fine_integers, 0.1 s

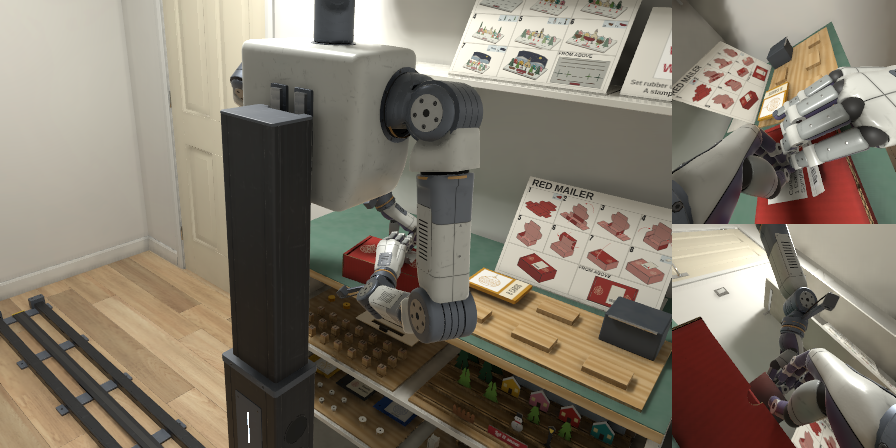R 386 48 962, 91 17 -37, 28 39 88, 26, tips 21 33 124, 21 74 125, 4 74 125, -13 73 122, -32 91 109. L 435 67 946, 1 -1 -100, -49 87 -1, 0, tips 13 -47 120, 23 -47 124, 3 -48 124, -12 -51 122, -28 -53 109. Base. Camera -679 -656 1590, 69 60 -40, 67 -74 4
38556,4793,96223,10324,17885,9068,2593,2084,3277,12413,2076,7379,12546,427,7361,12506,-1284,7284,12184,-3197,9148,10865,43483,6667,94594,-7893,30358,-104,0,1342,-4670,12034,2279,-4735,12446,322,-4800,12412,-1235,-5053,12155,-2770,-5291,10948,0,0,0

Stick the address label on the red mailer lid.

38650,4772,96182,10335,17896,9066,2529,2072,3301,12408,2151,7413,12474,429,7355,12530,-1286,7272,12182,-3175,9266,10860,43468,6734,94087,-7909,30396,-35,0,1254,-4146,12122,2381,-5111,12638,344,-5046,12584,-1237,-5069,12163,-2763,-5288,10949,0,1,1
